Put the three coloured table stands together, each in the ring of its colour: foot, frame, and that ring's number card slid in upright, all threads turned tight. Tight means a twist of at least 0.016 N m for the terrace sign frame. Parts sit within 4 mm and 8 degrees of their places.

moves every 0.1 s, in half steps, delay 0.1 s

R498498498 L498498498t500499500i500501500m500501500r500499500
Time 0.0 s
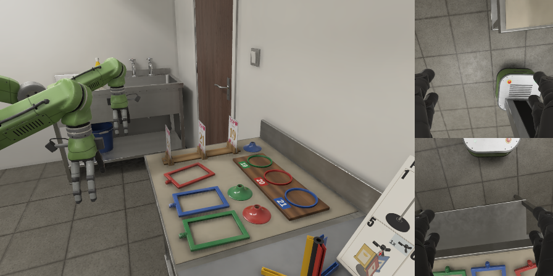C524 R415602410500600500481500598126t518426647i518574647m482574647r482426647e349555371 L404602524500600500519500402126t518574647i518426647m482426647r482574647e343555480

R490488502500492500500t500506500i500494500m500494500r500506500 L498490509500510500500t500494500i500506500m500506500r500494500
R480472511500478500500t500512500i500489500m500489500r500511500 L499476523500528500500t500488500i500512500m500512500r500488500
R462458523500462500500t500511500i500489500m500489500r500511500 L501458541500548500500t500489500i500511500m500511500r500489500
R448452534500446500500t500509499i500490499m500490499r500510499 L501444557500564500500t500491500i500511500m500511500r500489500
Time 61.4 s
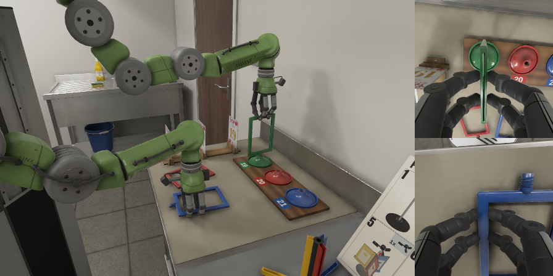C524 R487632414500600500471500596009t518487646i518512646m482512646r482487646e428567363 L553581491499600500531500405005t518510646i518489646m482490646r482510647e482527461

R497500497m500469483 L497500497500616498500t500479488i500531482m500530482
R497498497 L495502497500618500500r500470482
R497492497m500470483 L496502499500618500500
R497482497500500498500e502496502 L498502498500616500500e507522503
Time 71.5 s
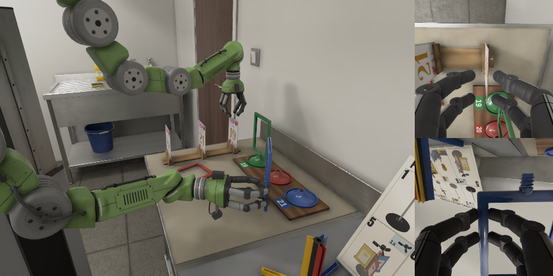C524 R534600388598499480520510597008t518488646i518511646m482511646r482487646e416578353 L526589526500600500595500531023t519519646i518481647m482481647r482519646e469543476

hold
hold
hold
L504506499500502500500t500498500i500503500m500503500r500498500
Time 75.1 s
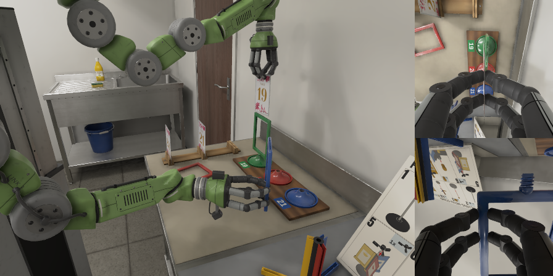C524 R534600388598499480520510597008t518488646i518511646m482511646r482487646e416579352 L551542492502600492595501532000t519505646i518495646m482496646r482506646e483505465

Re508492506
hold
hold
L505502497502504500500
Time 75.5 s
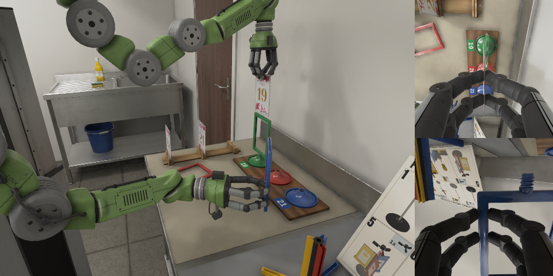C524 R534600388598499480520510597008t518488646i518511646m482511646r482487646e416579353 L551543492502600492595500532000t519505646i518495646m482496646r482506646e483506465

L511504493502508498500
L507504494502506498500
L501502496
L497502497
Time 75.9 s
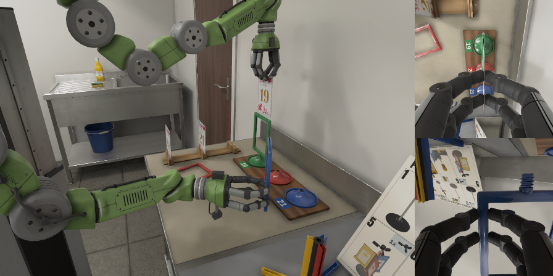C524 R534600388598499480520510597008t518488646i518511646m482511646r482487646e416579352 L553544491503600493596499529000t519505646i518495646m482496646r482506646e485507465

hold
hold
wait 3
L495496497
hold
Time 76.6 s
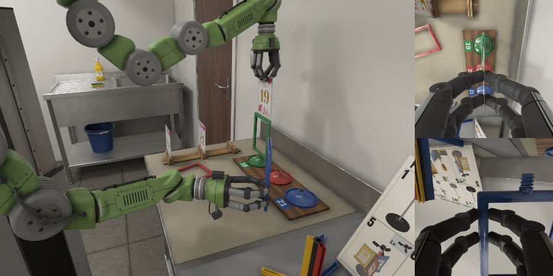C524 R534600388598499480520510597008t518488646i518511646m482511646r482487646e416579352 L553544491503600493596499529000t519505646i518495646m482496646r482506646e485508465

hold
hold
L495500497
L497502497
L498504498
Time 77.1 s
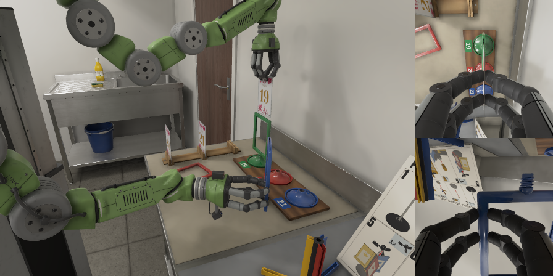C524 R534600388598499480520510597008t518488646i518511646m482511646r482487646e416579352 L553544491503600493596499529000t519505646i518495646m482496646r482506646e484508465

L498504498
L496504499
L495504497
hold
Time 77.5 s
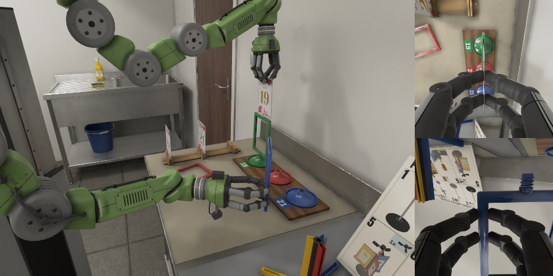C524 R534600388598499480520510597008t518488646i518511646m482511646r482487646e416579352 L553546491503600493596499529000t519505646i518495646m482496646r482506646e485509465

hold
hold
L495498505
L492500512
L492500512
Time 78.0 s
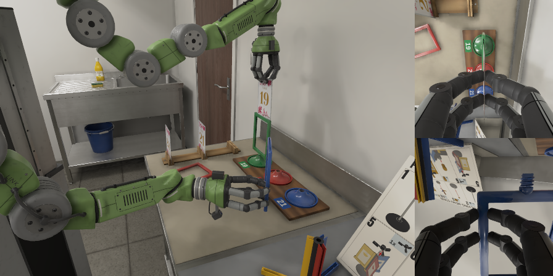C524 R534600388598499480520510597008t518488646i518511646m482511646r482487646e416579352 L553546491503600493596499529000t519505646i518495646m482496646r482506646e484510465

L494500508
L496504501502500500500
L496510493504500501500
L499516486509500502500
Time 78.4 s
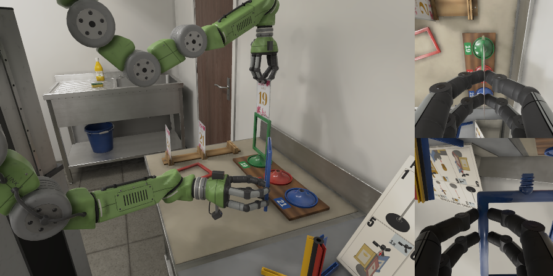C524 R534600388598499480520510597008t518488646i518511646m482511646r482487646e416579352 L552547494503600493596499529000t519505646i518495646m482496646r482506646e484511466

L500522484511500502500e504520483
L501528485509500502500e503518485
L500536490e500520490
Re505494505 L497548495502500502500e499534494
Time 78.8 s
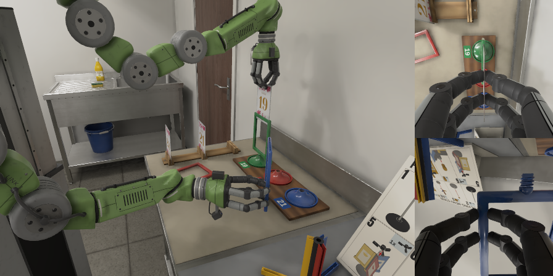C524 R534600388598499480520510597008t518488646i518511646m482511646r482487646e416579352 L553551491502600499596499529000t519505646i518495646m482496646r482506646e484515463

L495558497e497544497
L498566498
L498566498
L497558497
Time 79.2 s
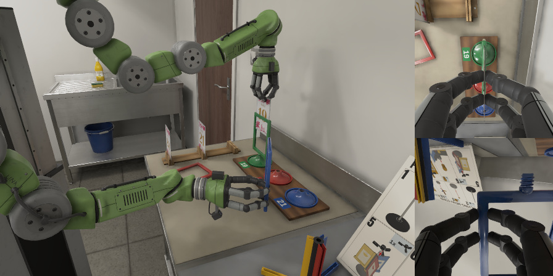C524 R534600388598499480520510597008t518488646i518511646m482511646r482487646e416579352 L553563491500600501596499529000t519505646i518495646m482496646r482506646e484523462

L495552497
L495538497
L496524499
L498510498
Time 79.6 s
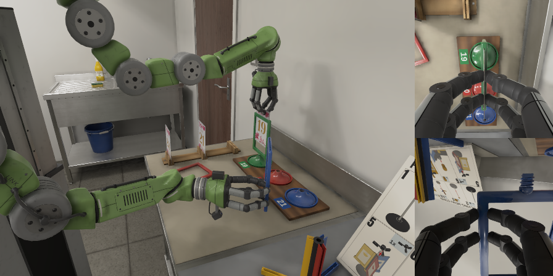C524 R534600388598499480520510597008t518488646i518511646m482511646r482487646e416579352 L553576491500600501596500529000t519505646i518495646m482496646r482506646e483531461

hold
hold
hold
L496496499t500488494i500517491m500517491r500483491
L496494499t500501500i500501500m500501500r500499500
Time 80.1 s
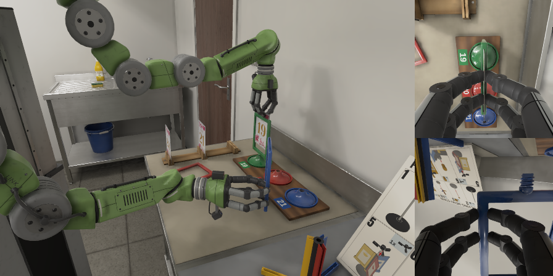C524 R534600388598499480520510597008t518488646i518511646m482511646r482487646e416579353 L553578491501600501596499529000t519505646i518495646m482496646r482506646e483532461

L498492498i500499500m500499500r500501500
L497488497t500501500i500499500m500499500r500501500
L497470495t500501499i500498499m500499499r500501499
L493452487500492500500t500502499i500498499m500498499r500502499
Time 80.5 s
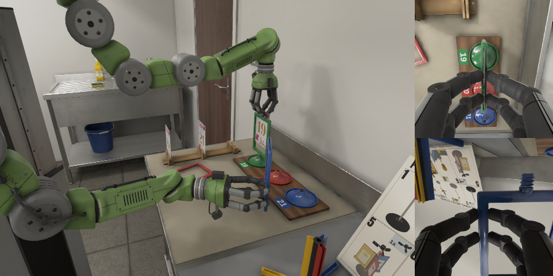C524 R534600388598499480520510597008t518488646i518511646m482511646r482487646e416579353 L553576491500600501596499529000t519508646i518493646m482493647r482509647e483531461

L486450454500460500500t500509500i500491500m500490500r500509500
L479464415500430500500t500514500i500486500m500485500r500514500
L473474395500414500500t500512501i500487501m500487501
L471480390498408500500r500507500
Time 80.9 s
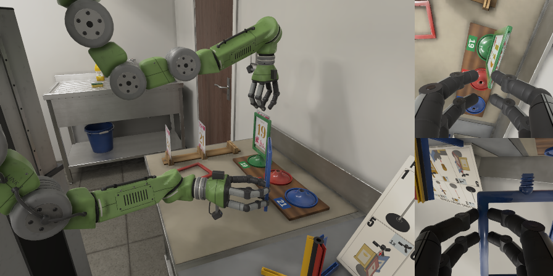C524 R534600388598499480520510597008t518488646i518511646m482511646r482487646e416579352 L550568479501600501580498560021t519519646i518483646m482483646r482519646e479526456

L473484389497406503500e471484451
L476486391497406503500e479496453
L478488390497406503500m500499500e484502456
Ri500469482m500471484r500528485 L479490390497404505500e488500457
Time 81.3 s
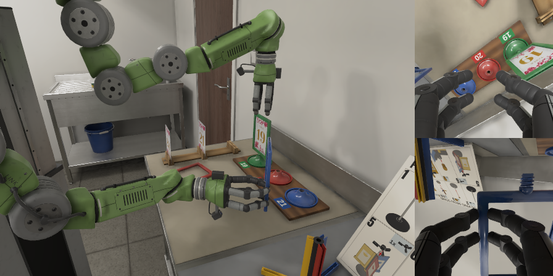C524 R534599388598499480520510597008t518488646i518511646m482511646r482487646e416579353 L545564456500600501523499597030t519523647i518477647m482478647r482523646e472523445

L481490389497404505500e493498461
L483492389495404505500e498498462
L486496390493404506500e500498465
L488498392493404506500e502498465
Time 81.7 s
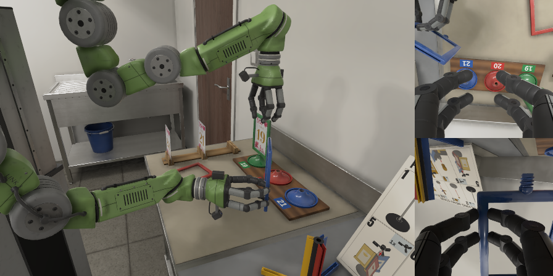C524 R534600388598499480520510597008t518488646i518511646m482511646r482487646e416579353 L542563432498600498454501589030t519523647i518477647m482477647r482523646e469524436

L489500394494404508500e505500466
L490500400494406508500e505504466
L491498416495422505500
L492498436497442503500
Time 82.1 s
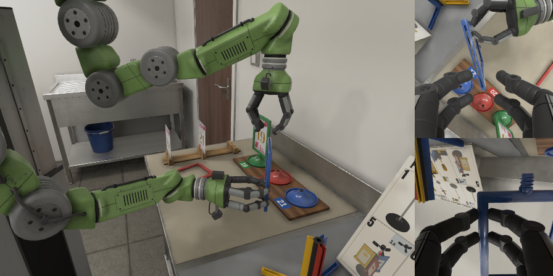C524 R534600388598499480520510597008t518488646i518511646m482511646r482487646e416579353 L540563413497600493411500546031t519523647i518477647m482477647r482523646e469524429

L494496464498468500500
L495498489
hold
hold
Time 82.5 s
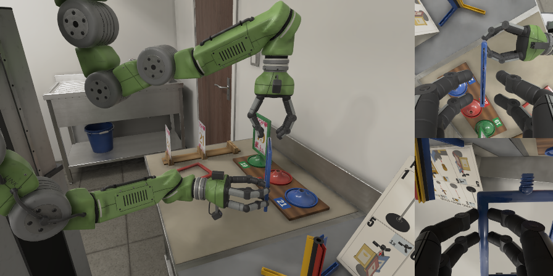C524 R534600388598499480520510597008t518488646i518511646m482511646r482487646e416579353 L539562404498600491402500520031t519523647i518477647m482477647r482523646e468523426

hold
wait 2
L498498500
hold
hold
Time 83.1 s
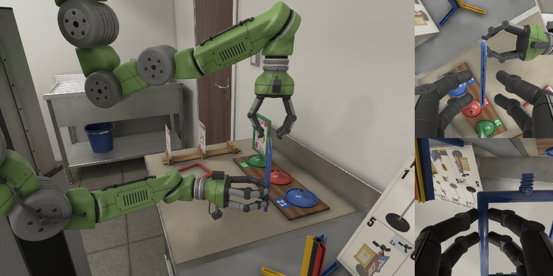C524 R534600388598499480520510597008t518488646i518511646m482511646r482487646e416579353 L539563404498599490402500521031t519523647i518477647m482477647r482523646e468523426

hold
L497508497t500495500i500505500m500506500r500496501e506514499
Re505496503 L497520495500502502500
L496530493t500494500i500505500m500506500r500495500
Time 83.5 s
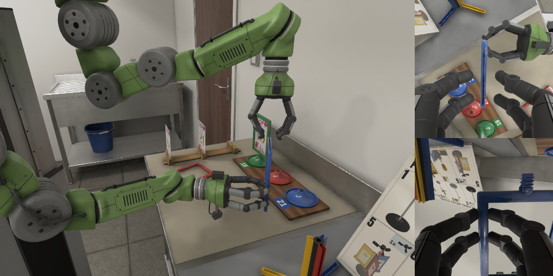C524 R534600388598499480520510597008t518488646i518511646m482511646r482487646e416580353 L539564404498599490402500521026t519521647i518479647m482480647r482521647e469524426

L496534493t500495500i500505500m500506500r500494500
L495534495t500495500i500505500m500506500r500494500
L498518498t500495500i500505500m500506500r500494500
L498508498t500495500i500505500m500506500r500494500
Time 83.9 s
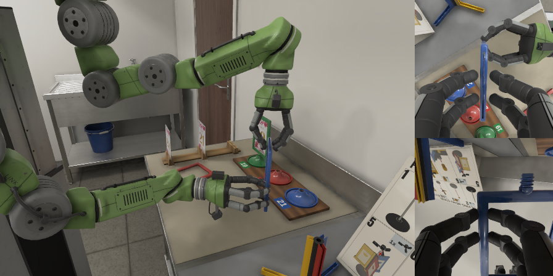C524 R534600388598499480520510597008t518488646i518511646m482511646r482487646e416578353 L539571403497599490402499521013t519514647i518485647m482487647r482515647e468528426

Lt500495500i500505500m500506500r500494500
Lt500499500i500505500m500501500r500494500
Lt500495498i500506498m500508497r500493497
Rt500516492i500476487m500477489r500522490 Lt500487493i500518491m500520489r500482490
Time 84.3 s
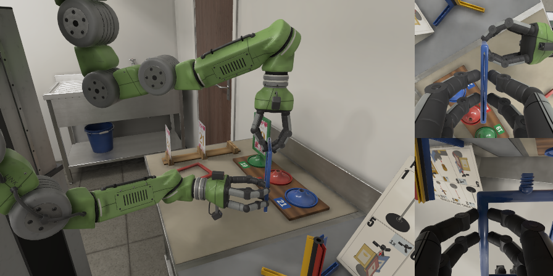C524 R534600388598499480520510597008t518487646i518511646m482511646r482487646e416578353 L539571403497599490402499521007t519511647i518489648m482489648r482511648e468529426

Rt500506498i500491497m500492497r500508497 Lt500479489i500528484m500531482r500471483
R494498499t500499500i500501500m500501500r500499500 Lt500478487i500531481m500533479r500468480
R492498500t500499500i500501500m500501500 Lt500478488m500533480
R488500501t500499500i500501500m500501500r500499500 L502498500r500469481
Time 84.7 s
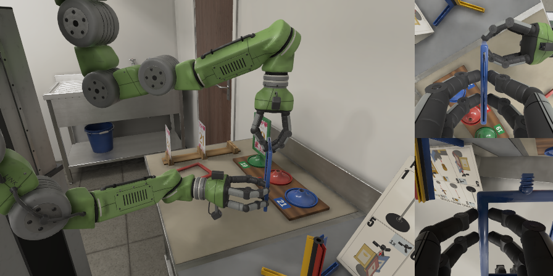C524 R534600388598499480520510597012t518486646i518513646m482513646r482485646e416578353 L539572403497599490402499521003t519509646i518490646m482491647r482510646e468529426

R476500503t500498500i500501500m500501500r500498500 L518498500502494500500t500479489
R462500506t500494500i500507500m500507500r500495500 L533498503502484500500
R455500510500498502500t500491500i500511500m500510500r500492500 L534496515502462500500e531498501
R454502514501494504500i500509500m500509500r500493500 L527498529504444501500
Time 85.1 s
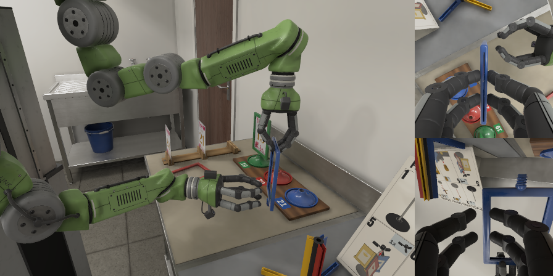C524 R528600389598499480520510598020t518481646i518517646m482517647r482482646e413579351 L544572404497600491401498513003t519509646i518490646m482491647r482510646e472528425

R461504519500488510500r500495500 L520498536506434501500
R470504521502482516500 L517498537508432500500
R479504523504480520500 L518496537508432500500
R484506522504478520500e489502488 L520498536506432501500e516494509
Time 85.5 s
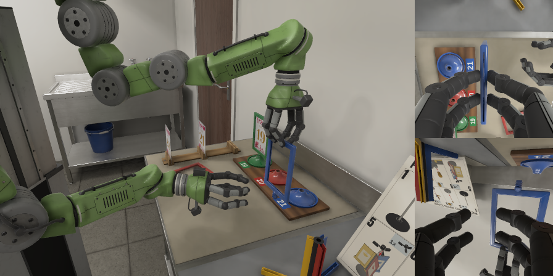C524 R521601394599509490509510599033t518476646i518524646m482524647r482476646e407580346 L550572412499600495407497464003t519509646i518490646m482491647r482510646e475526427

R490506521504478520500e492502490 L524500536506430501500e523500509
R492506520502478520500e492502492 L525502531504432501500e524496507
R490504521502478518500e494502493 L528500526504432499500e528494506
R490504521504478518500e494502493 L532502524504432499500e530494506
